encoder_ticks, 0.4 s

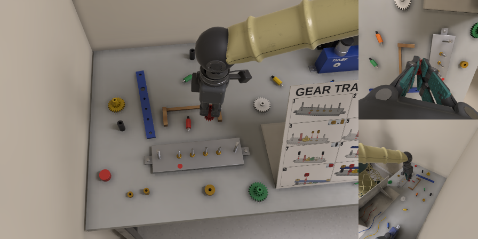R joints 117 16 53 95 -64 -62 2, 750 34 117, 0 -1 -100, -89 46 -1, 8. Torso joints 605. Camera 392 236 829, 44 -14 -89, -34 -94 -2
3378,2229,2652,3134,1321,1339,2070,8,605

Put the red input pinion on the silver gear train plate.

3375,2164,2699,3143,1324,1330,2013,0,605
